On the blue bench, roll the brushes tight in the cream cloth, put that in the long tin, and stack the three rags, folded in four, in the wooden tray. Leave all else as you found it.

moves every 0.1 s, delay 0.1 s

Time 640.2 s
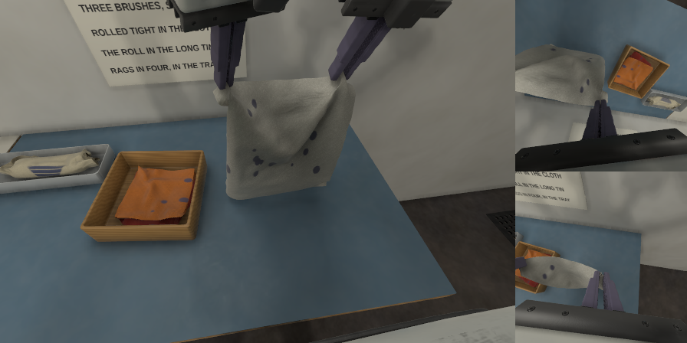C550 R535552348488591540599507516010e608520295 L486552342481592535414502449002e432503285 E490550

hold
hold
hold
hold
R502506497498500500500 L502505497499505500500
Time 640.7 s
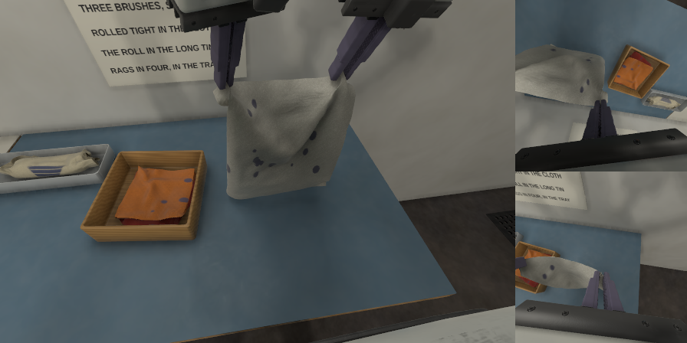C550 R535552348488591540599507516010e608520295 L486552342481592535414502449002e432503285 E490550

R504512494497500499500 L504511494498511500500
R505514492497500499500 L505514492497512499500
R504513490496500500500 L505514491497511499500
R505514487495500500500 L505513488497511500500
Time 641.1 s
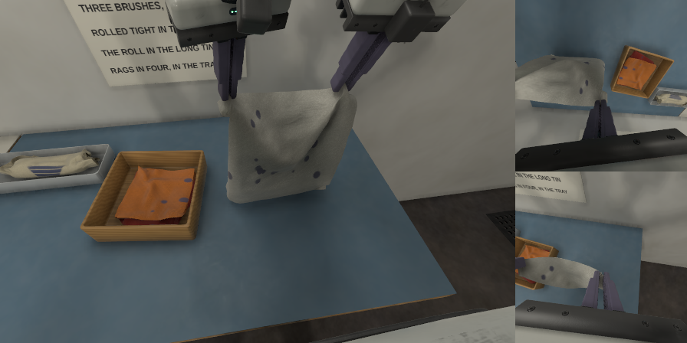C550 R537558345488593535599507516010e610522294 L488557338488593535407501464002e427506286 E490550

R505514485495500499500 L505514485496510500500
R505514483495501498500 L505514483495509499500
R506514481494501498500 L505514481494509499500
R506514479494500499500 L505514479493508499500
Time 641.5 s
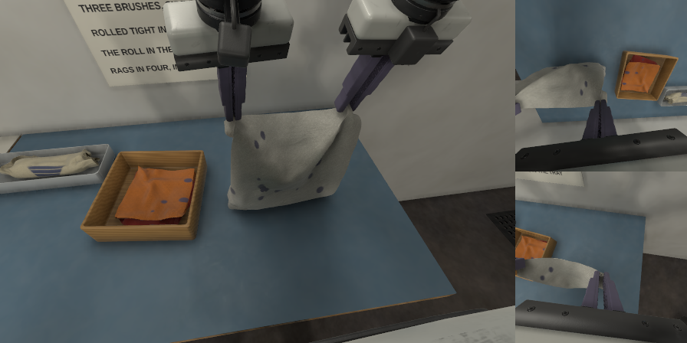C550 R539563338490595529599506514010e611524293 L489563332493595530403500477002e424509287 E490550

R505515478494500499500 L506515478493507499500e495506501
R505515478494500498500 L506515478493505499500e496504500
R504515479494500498500 L504515479493503499500e497507501
R503515479494500499500 L503515479493502499500
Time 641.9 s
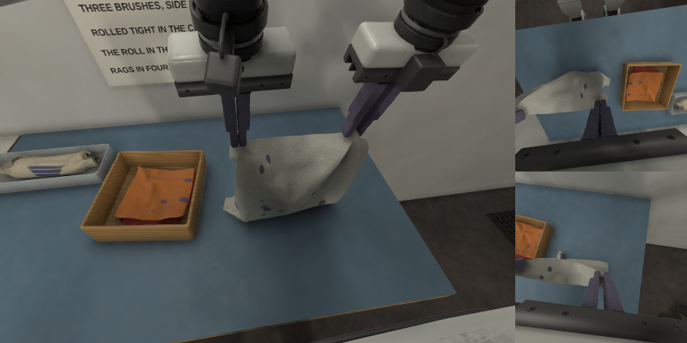C550 R542570329492598520599505514010e614526290 L492569322497598521401500486002e422511287 E490550

R503516479494500499500e506503495 L503515479494501499500
R503516480495500498500e503501497 L503516480495500499500
R503516480495500498500 L503517480495500499500
R503517480495500499500 L502517479494500499500
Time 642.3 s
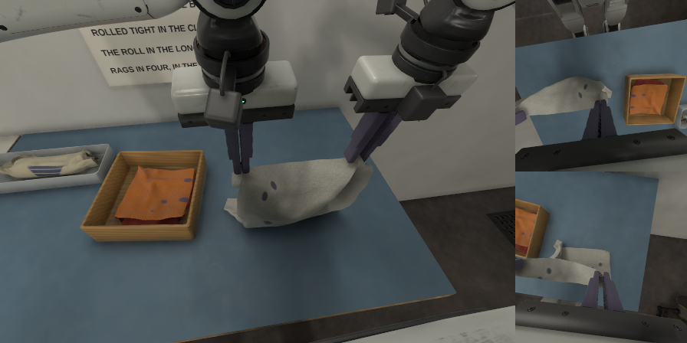C550 R543577319494599512599504513010e616528289 L493577313499599513401500487002e421515288 E490550

R503516480495500499500 L502516480494500500500
R502514480495500499500 L503515481495500500500
R502514481494500499500 L503514481496500499500
R502513482494500499500 L503513481495500499500
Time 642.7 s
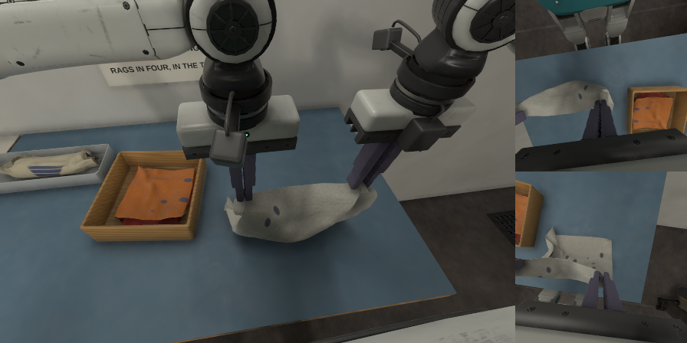C550 R544585309496600504599504513010e618531287 L494584303500600504401500487002e420521290 E490550

R502511483495500499500 L502511483495500499500
R503511483495500499500 L503510483496500499500
R503510484495500500500 L503510483496500500500
R502509484495500500500 L502510484496500500500
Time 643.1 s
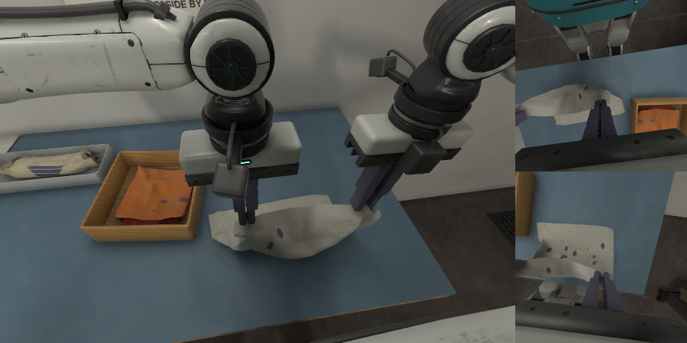C550 R545589303497600497599503513010e619532286 L495589296501600498401500487002e420523290 E490550

R502509484495500499500 L502509484496501499500
R502508485495500499500 L502508485496500499500e499502500
R502507486495500499500 L502507487496500500500e500500500
R501504492e501499499 L501504492e501503501
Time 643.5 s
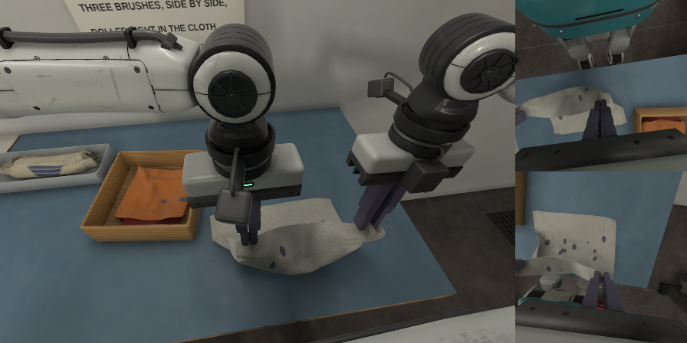C550 R546593296498599489599503512010e620534285 L496592290501600492401500487002e420526290 E490550

R500501498499500500500
R500500500
L500500500
hold
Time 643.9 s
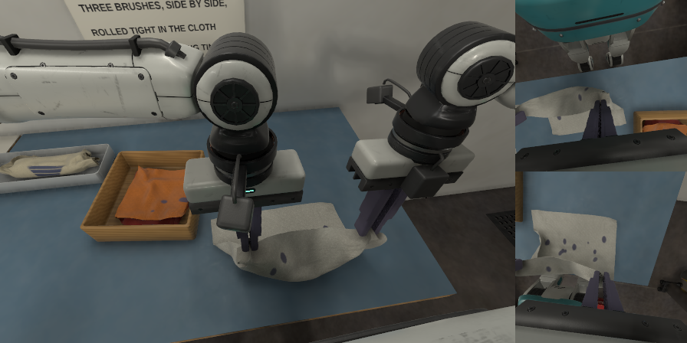C550 R546594294498599488599503512010e620534285 L496593288501600491401500487002e421526291 E490550

hold
hold
R495492506502500500500 L496493506502500500500
R491485513505500501500 L492486512504500500500
R490483515506500501500 L490483515504500500500
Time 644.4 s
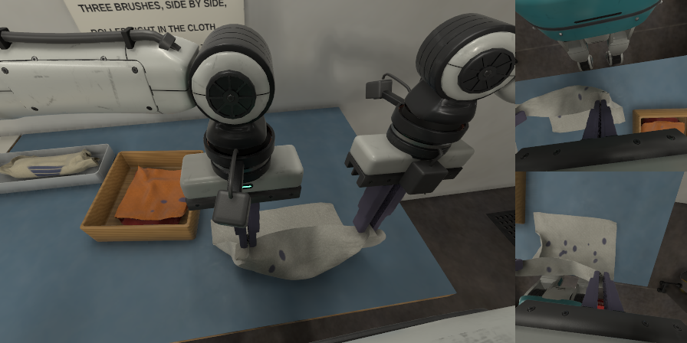C550 R544591296498599490599503512010e619534286 L495591290501600493401500487002e420526290 E490550

R491485514505500501500 L490484514504500501500
R491486514505500501500 L490486513503500501500
R491486513505500500500 L491486513503500501500
R491487512505500500500 L491487513504500501500
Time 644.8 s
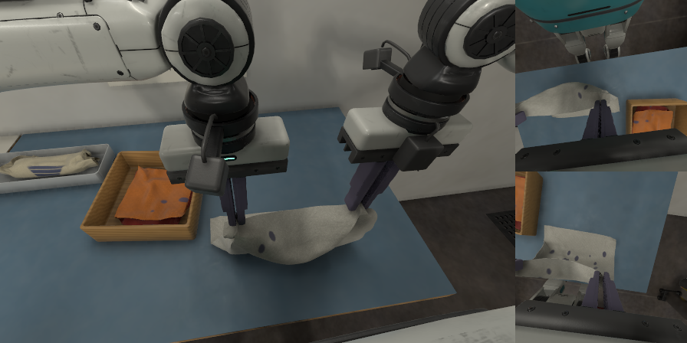C550 R540584303497600498599504513010e616531289 L491584296500600498401500487002e416522289 E490550

R491488512504500501500 L491488512504500500500
R491489511504500501500 L491488511504500500500
R491490511504500501500 L491489511503500501500
R492490511503500500500 L492490511503500501500
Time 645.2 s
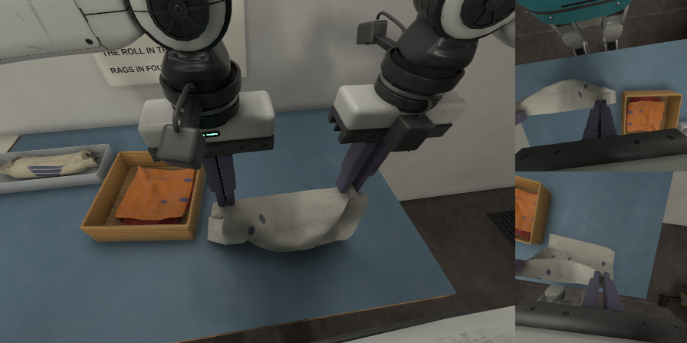C550 R536579309496600505599504513010e612527293 L486578302499600505401500487002e413518287 E490550

R492491510503500500500 L492490511504500501500
R491492510503500501500 L492491510
R492493509503500501500 L492492508503500500500e494493495
R496495506 L495495505
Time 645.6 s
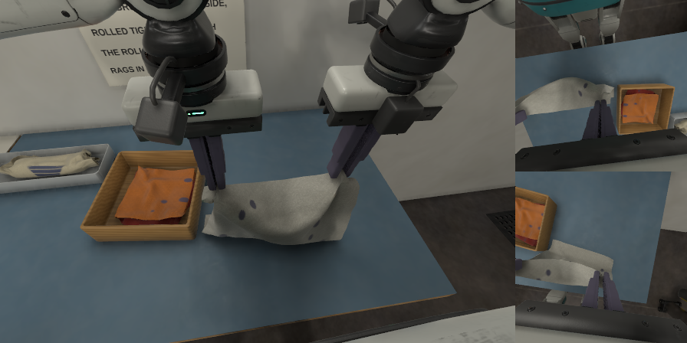C550 R533575313495599509599504513010e609526295 L483574306499600509401500487002e411517286 E490550

hold
R500500500
hold
hold
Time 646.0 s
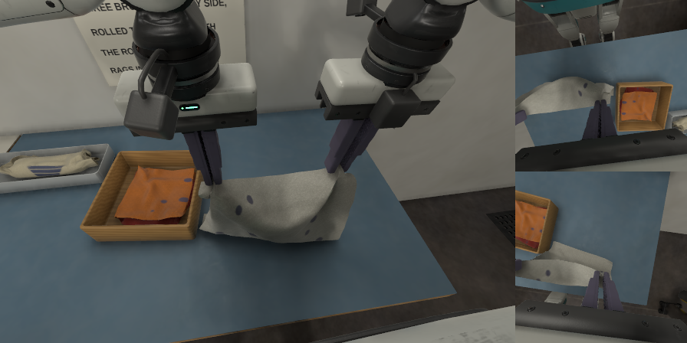C550 R532574314495599510599504513010e608525296 L482573307499599510401500487002e410515284 E490550

hold
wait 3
R500497503501500500500 L501498504501494499500
R501494507502500500500 L501495507503487497500
R501493508503500500500 L501493508503485497500
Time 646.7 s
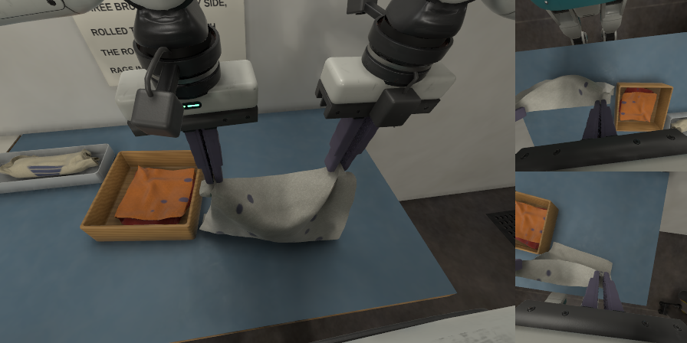C550 R532573314495599511599504513010e608525296 L483573308499599511402502480002e410515285 E490550

R501494508503500500500e501494498 L502493509503485497500
R501494509503500500500 L502494509503485496500
R501493509503500501500 L502494509503485496500
R501493509503500501500 L502493509503484496500
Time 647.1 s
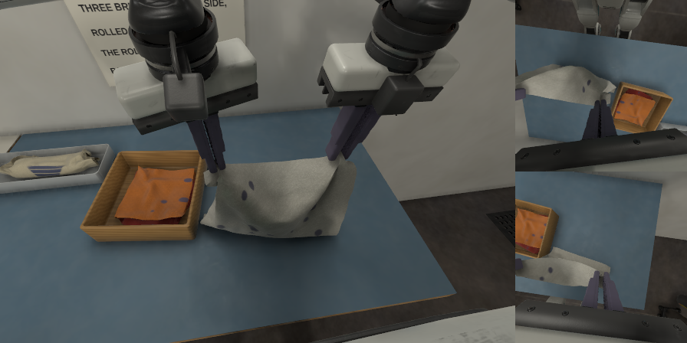C550 R533570319494599516599504513010e608523295 L483570313502599517411509455002e410513284 E490550

R502494509503500500500 L503493509503485496500
R502494509503500500500 L503494509502485495500
R501493510 L503494510502485495500
R502493510503500500500 L503494510502485495500e501494498
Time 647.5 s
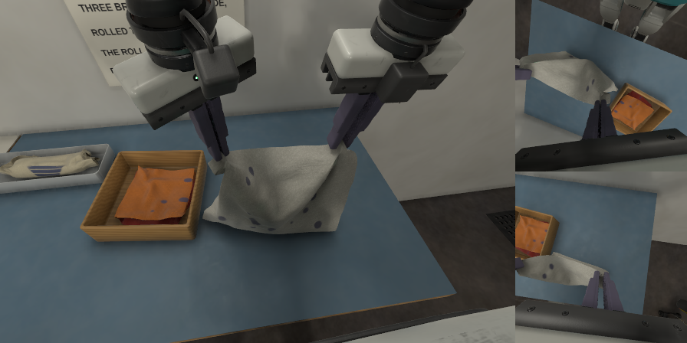C550 R534567323494598519599504513010e608522295 L485567317504598521425517436002e410512283 E490550

R502494510503500500500 L503494510502485495500
R503494509503500501500 L503493510503485495500
R503494510503500501500 L504494510502485495500
R503494510503500500500 L505494510502486495500
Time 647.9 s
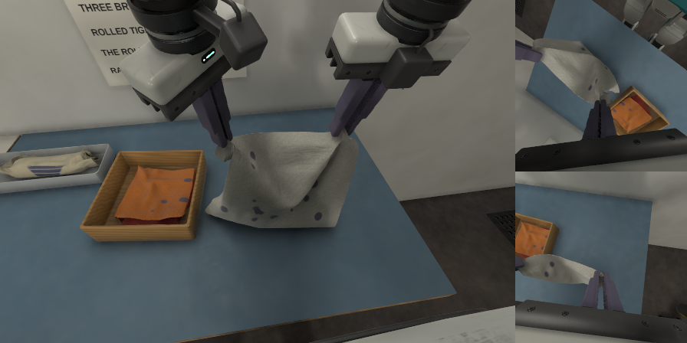C550 R535565327493597523599504513010e609522294 L486564321506597525441524423002e410510283 E490550

R503494511503500500500 L504494511502486495500
R503494511503500500500 L504494511502485494500
R504494511502500500500 L505494511502485494500
R504493511502500500500 L505494511502486494500
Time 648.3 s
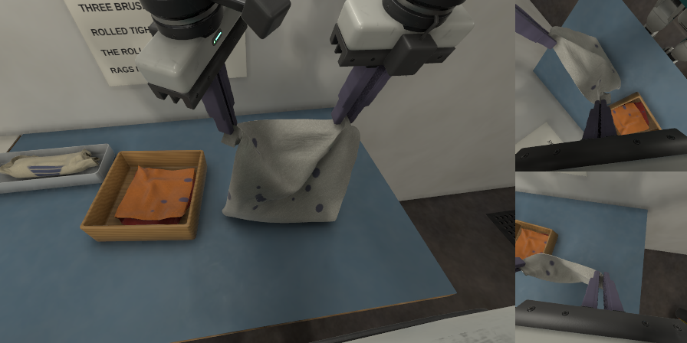C550 R536562332493596528599503514010e609522294 L488562325508595529462530412002e412509283 E490550

R504494510503500501500 L505494511502487494500
R502497506 L503496507501492496500
hold
hold
